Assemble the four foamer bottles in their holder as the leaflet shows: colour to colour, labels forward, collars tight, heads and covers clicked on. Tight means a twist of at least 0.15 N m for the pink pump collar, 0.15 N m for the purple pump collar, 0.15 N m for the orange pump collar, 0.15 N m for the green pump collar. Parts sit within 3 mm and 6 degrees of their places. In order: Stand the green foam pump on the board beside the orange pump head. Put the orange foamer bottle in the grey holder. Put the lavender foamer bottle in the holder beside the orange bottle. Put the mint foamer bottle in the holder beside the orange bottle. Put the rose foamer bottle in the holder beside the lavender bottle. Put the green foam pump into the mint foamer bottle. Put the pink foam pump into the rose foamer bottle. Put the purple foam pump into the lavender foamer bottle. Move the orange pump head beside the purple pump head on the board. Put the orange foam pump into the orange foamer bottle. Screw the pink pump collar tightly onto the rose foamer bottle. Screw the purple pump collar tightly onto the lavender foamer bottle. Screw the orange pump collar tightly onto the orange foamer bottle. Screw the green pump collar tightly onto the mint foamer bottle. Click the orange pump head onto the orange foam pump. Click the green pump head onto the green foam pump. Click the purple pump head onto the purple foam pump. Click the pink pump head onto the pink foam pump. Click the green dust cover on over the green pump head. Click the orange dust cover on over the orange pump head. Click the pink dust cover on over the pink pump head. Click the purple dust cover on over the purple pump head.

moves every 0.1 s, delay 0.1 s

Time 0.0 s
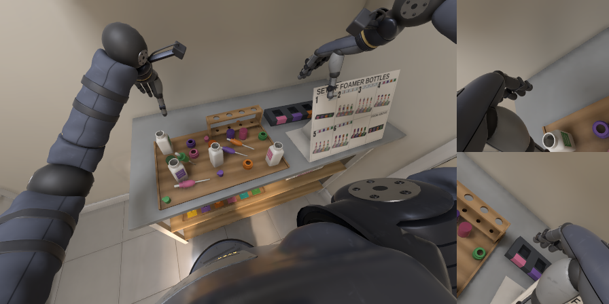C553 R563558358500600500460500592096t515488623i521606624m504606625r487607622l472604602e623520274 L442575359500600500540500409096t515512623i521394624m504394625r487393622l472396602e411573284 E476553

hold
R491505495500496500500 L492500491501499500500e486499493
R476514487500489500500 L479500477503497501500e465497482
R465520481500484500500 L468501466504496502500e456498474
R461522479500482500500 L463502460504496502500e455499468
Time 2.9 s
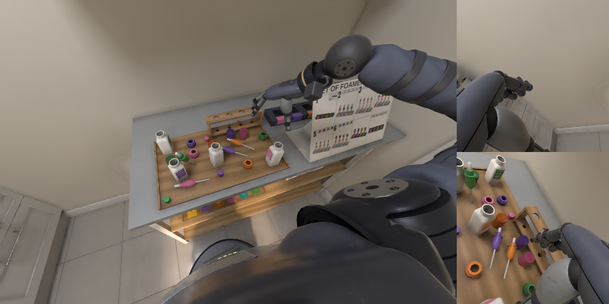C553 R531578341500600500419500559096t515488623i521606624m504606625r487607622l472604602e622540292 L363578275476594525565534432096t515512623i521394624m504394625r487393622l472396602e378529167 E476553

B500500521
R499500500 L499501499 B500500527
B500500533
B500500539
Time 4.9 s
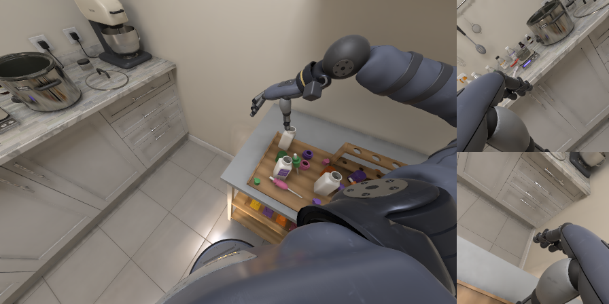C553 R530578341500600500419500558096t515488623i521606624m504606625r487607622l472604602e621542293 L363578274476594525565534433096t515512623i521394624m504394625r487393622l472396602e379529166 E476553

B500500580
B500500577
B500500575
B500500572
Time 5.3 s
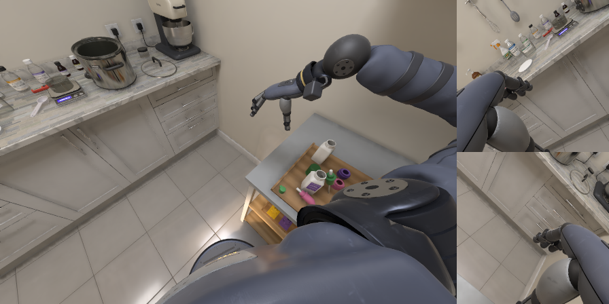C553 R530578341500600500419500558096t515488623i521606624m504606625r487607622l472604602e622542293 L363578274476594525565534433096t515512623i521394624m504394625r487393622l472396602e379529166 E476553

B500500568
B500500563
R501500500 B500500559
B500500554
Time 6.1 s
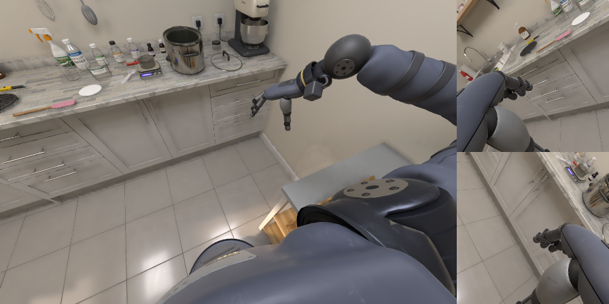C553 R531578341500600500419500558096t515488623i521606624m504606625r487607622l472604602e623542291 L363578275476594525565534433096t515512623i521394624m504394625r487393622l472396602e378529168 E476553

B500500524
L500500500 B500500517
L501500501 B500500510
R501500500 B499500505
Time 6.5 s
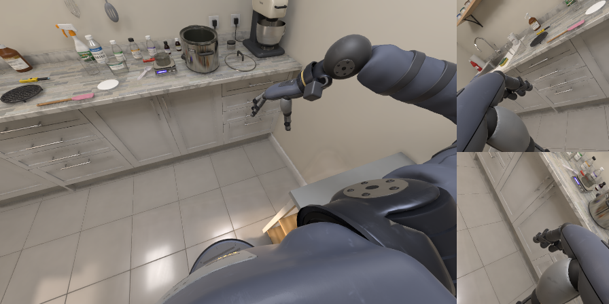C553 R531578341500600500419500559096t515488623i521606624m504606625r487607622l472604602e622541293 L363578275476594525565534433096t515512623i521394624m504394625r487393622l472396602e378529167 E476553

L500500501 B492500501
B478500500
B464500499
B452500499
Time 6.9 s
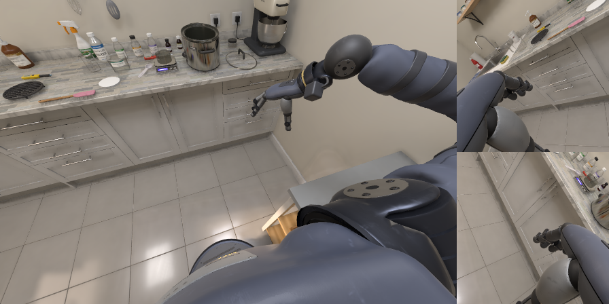C553 R531578341500600499419501559096t515488623i521606624m504606625r487607622l472604602e623540291 L363579275477594524566534432096t515512623i521394624m504394625r487393622l472396602e379530165 E476553

B446500500
B444500500
L500500501500501500500 B448500500
B456500500
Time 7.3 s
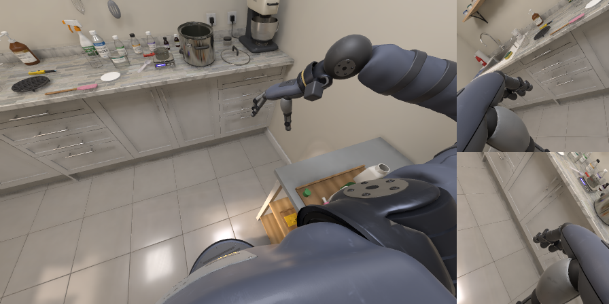C553 R531578341500600500419500559096t515488623i521606624m504606625r487607622l472604602e622540293 L363578275476594525565534432096t515512623i521394624m504394625r487393622l472396602e378530167 E476553

B469500500
B484500500
L498502504 B496500498
B500500492
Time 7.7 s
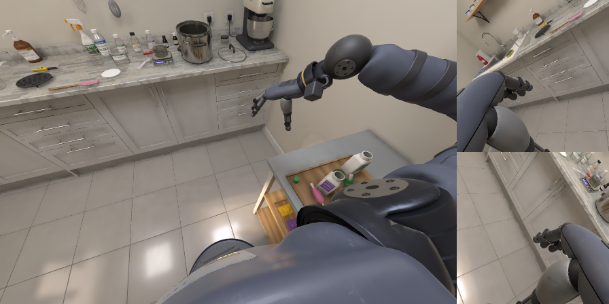C553 R531578341500600501419500559096t515488623i521606624m504606625r487607622l472604602e621540293 L363578275476594525565535432096t515512623i521394624m504394625r487393622l472396602e378529167 E476553

B501500483
B500500474
B500500466
L502500500 B500500459
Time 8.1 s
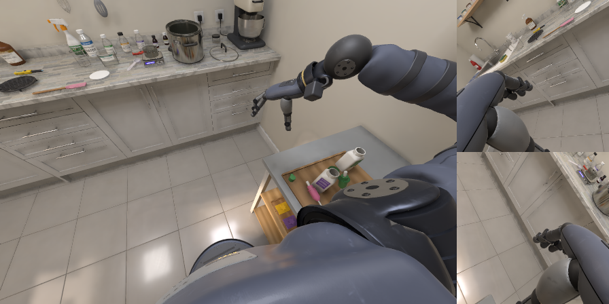C553 R531578341500600500419500559096t515488623i521606624m504606625r487607622l472604602e622540292 L363578275476594525565534432096t515512623i521394624m504394625r487393622l472396602e378529167 E476553

R500500501 B500500452
B500500445
R501500500 L500499500 B500500439
R502500499 B500500434
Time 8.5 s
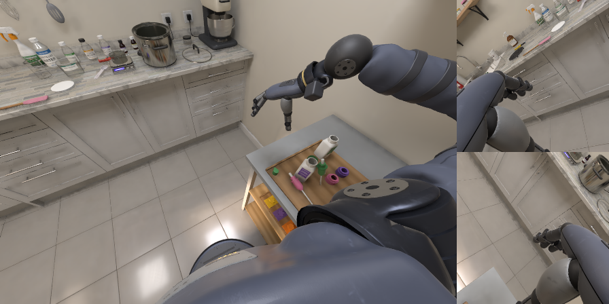C553 R531578341500600500419500559096t515488623i521606624m504606625r487607622l472604602e622539292 L364578275477594525565534432096t515512623i521394624m504394625r487393622l472396602e378530167 E476553

L501499500 B500500429
B500500426
B500500423
B500500420
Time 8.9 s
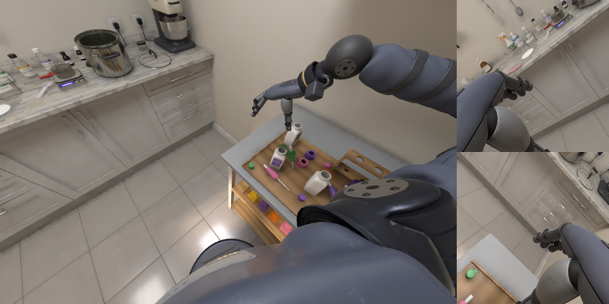C553 R531578341500600500419500559096t515488623i521606624m504606625r487607622l472604602e622539291 L364578276477594525565534432096t515512623i521394624m504394625r487393622l472396602e378530167 E476553

B500500418
B500500418
B500500419
L500500500 B500500420
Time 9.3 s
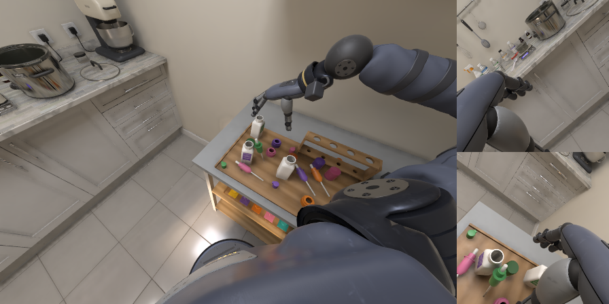C553 R531578341500600500419500559096t515488623i521606624m504606625r487607622l472604602e622539291 L363578275477594525565534432096t515512623i521394624m504394625r487393622l472396602e378530167 E476553

B500500422
B500500425
B500500429
B500500434
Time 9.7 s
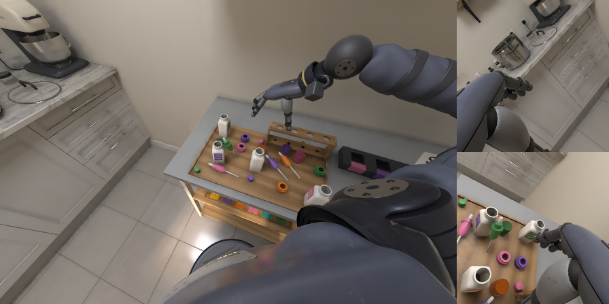C553 R531578341500600500419500559096t515488623i521606624m504606625r487607622l472604602e622539291 L363578276477594525565534432096t515512623i521394624m504394625r487393622l472396602e378530167 E476553

B500500439
B500500445
B500500452
L499500499 B500500459
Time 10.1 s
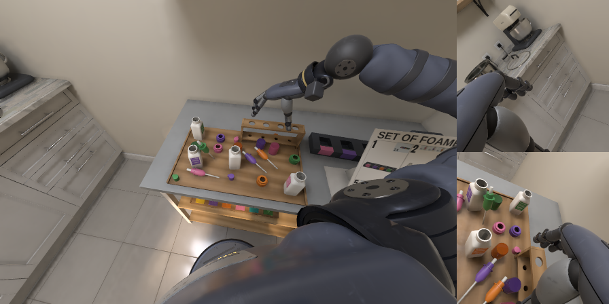C553 R531578341500600500419500559096t515488623i521606624m504606625r487607622l472604602e622539291 L363578276476594525565534432096t515512623i521394624m504394625r487393622l472396602e378530167 E476553

B500500467
R499500500 B500500474
L500500499 B500500482
R499500500 L500500499 B500500491
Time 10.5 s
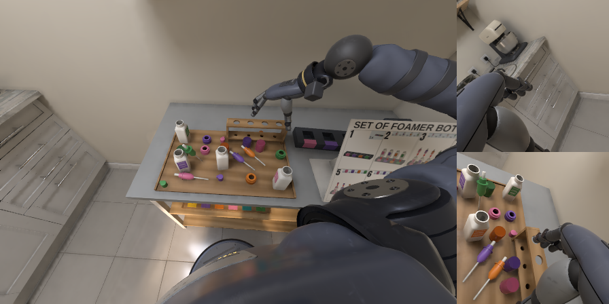C553 R531578341500600500419500559096t515488623i521606624m504606625r487607622l472604602e622540292 L363578275476594525565534432096t515512623i521394624m504394625r487393622l472396602e378530167 E476553

L500500499
hold
hold
hold
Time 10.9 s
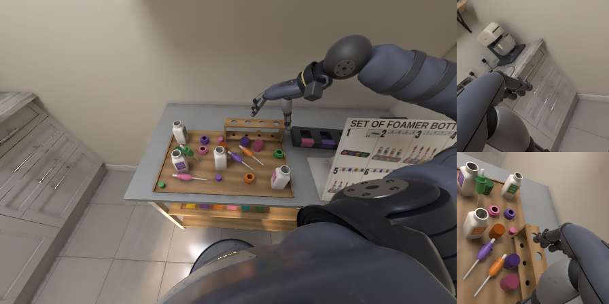C553 R531578341500600500419500559096t515488623i521606624m504606625r487607622l472604602e622540292 L363578275476594525565534432096t515512623i521394624m504394625r487393622l472396602e378529167 E476553

hold
R500498500 L500498500
R500494500e500494500 L500494500e500494500
R500487500e500485499 L500487500e500487500
R500481500e500483500 L500481500e500482500
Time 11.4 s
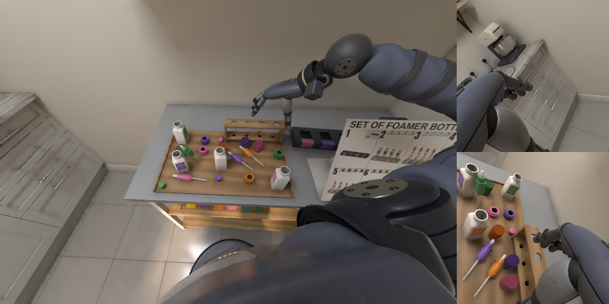C553 R531577341500600500419500559096t515488623i521606624m504606625r487607622l472604602e622540292 L363577275477594525565534432096t515512623i521394624m504394625r487393622l472396602e378529166 E476553

R500477500e499486502 L500476500e500481499
R500476500e499485502 L500476500e500480499
R500479500e500481501 L500480500e500479500
R500479500e500479500 L500480500e500479500
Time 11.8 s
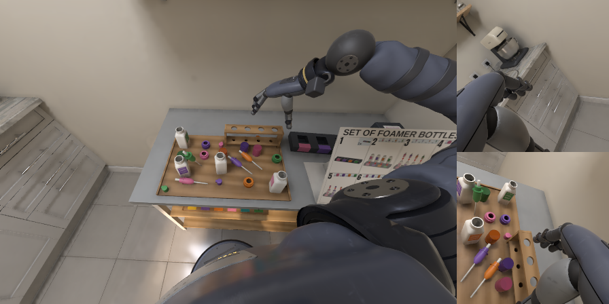C553 R531576341500600500419500559096t515488623i521606624m504606625r487607622l472604602e622541293 L363576275476594525565534432096t515512623i521394624m504394625r487393622l472396602e378529166 E476553

R500481500e500479500 L500481500e500480500
R500481500e500480500 L500481499e500481500
R500479500e500480500 L500479500e500479500
R500480500e500479500 L500480500e500479500
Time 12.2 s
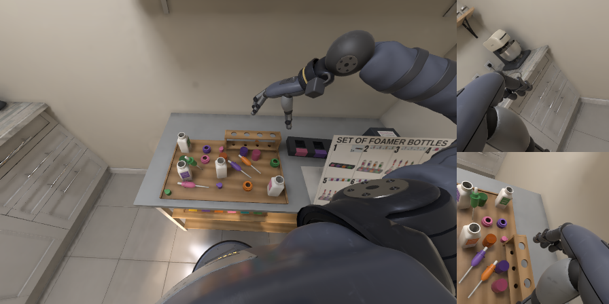C553 R531576341500600500419500559096t515488623i521606624m504606625r487607622l472604602e622541293 L363576275476594525565534432096t515512623i521394624m504394625r487393622l472396602e378529166 E476553

R500481500e500478499 L500480500e500480500
R500481500e500480500 L501481500e500481500
R500480500e500481500 L500481500e500481500
R500481500e500482500 L500482500e500481500
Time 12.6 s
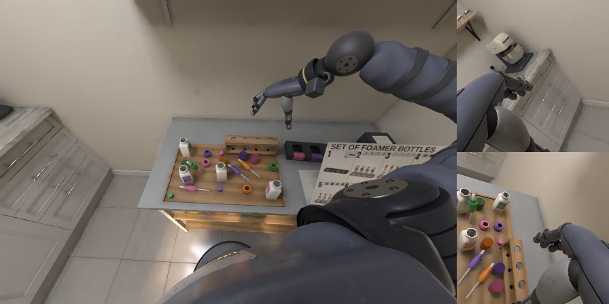C553 R531576341500600500419500559096t515488623i521606624m504606625r487607622l472604602e622542293 L363576275477594525565534432096t515512623i521394624m504394625r487393622l472396602e379530166 E476553

R500483500e500481500 L500482500e500481500
R500485500e501478498 L500485500e499482500
R500491500e501481498 L500491500e499486501
hold
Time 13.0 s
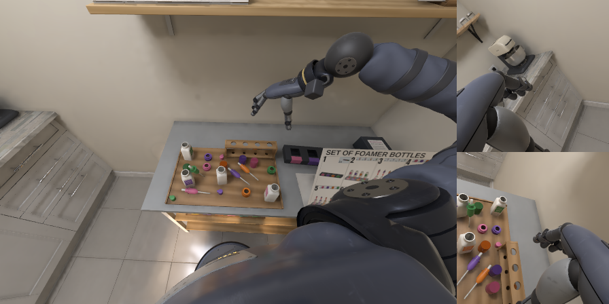C553 R531578341500600500419500559096t515488623i521606624m504606625r487607622l472604602e622540292 L363578275476594525565534432096t515512623i521394624m504394625r487393622l472396602e378529167 E476553

hold
hold
hold
hold
E494500
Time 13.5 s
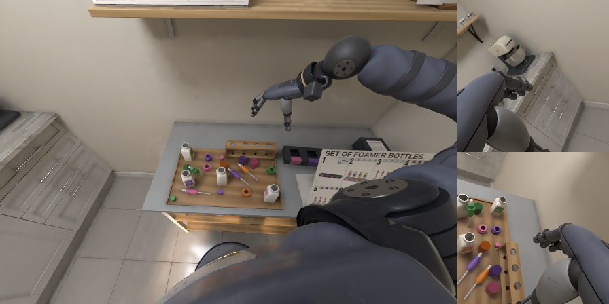C553 R531578341500600500419500559096t515488623i521606624m504606625r487607622l472604602e622540292 L363578275477594525565534432096t515512623i521394624m504394625r487393622l472396602e378529167 E476553

E473502
E443504
E415505
E402506
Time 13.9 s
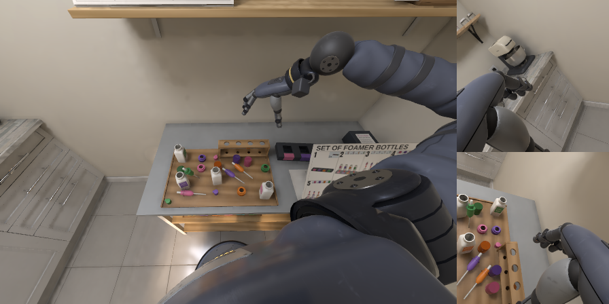C553 R520578344500600500414500551096t515488623i521606624m504606625r487607622l472604602e615540304 L360578262474594522571534439096t515512623i521394624m504394625r487393622l472396602e385529155 E470554

E411505
E439504
hold
hold
